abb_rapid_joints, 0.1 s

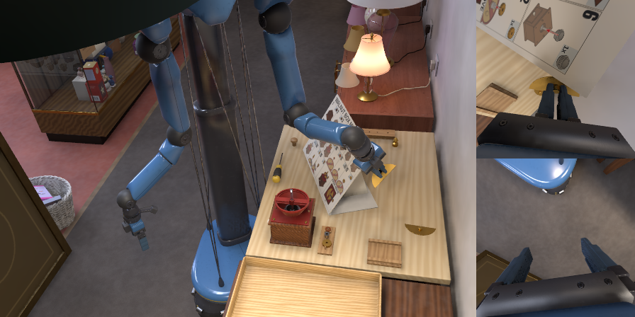R joints 77 -10 71 0 -62 0, 132 -449 702, 0 0 -100, 98 22 0, 94. L joints 10 12 98 -33 -103 -11, 489 409 1008, -3 53 -85, -15 83 53, 12. Torso joints 807. Base. Camera 1567 -375 2111, -76 20 -61, 33 94 -10
T_ROB_R: MoveAbsJ [77.5,-9.6,71.3,0.0,-61.5,-0.2], vmax, fine, tool0;
T_ROB_R: g_MoveTo 94.0;
T_ROB_L: MoveAbsJ [10.2,12.0,97.8,-32.9,-103.1,-10.5], vmax, fine, tool0;
T_ROB_L: g_MoveTo 12.1;
Set_torso [807.0];
Set_base [0.0,0.0,0.0];

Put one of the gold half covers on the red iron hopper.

T_ROB_R: MoveAbsJ [77.5,-9.6,71.4,0.0,-61.5,-0.3], vmax, fine, tool0;
T_ROB_L: MoveAbsJ [4.6,6.0,105.8,-28.9,-100.3,-10.6], vmax, fine, tool0;
T_ROB_L: g_MoveTo 0.1;
Set_base [0.1,0.0,0.0];
